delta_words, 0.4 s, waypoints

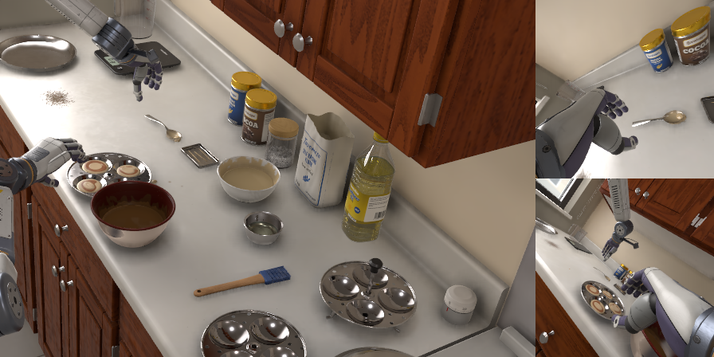R -321 959 1416, 30 77 57, 36 -64 67, 50, tips 15 14 124, 21 79 125, 4 79 126, -13 79 121, -28 82 109. L -190 962 1816, 7 99 10, -48 12 -87, 50, tips 15 -14 124, 21 -79 126, 4 -79 125, -12 -80 121, -27 -82 109. Base. Camera 1073, 7 55 83, 99 -12 0

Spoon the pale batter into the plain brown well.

R up 3 near 1t500501500i500500500m500500500r500500500l500500500 L left 6 up 22 near 3 tipaway 0 close 1t500500500i500500500m500500500r500500500l500500500 B500500500
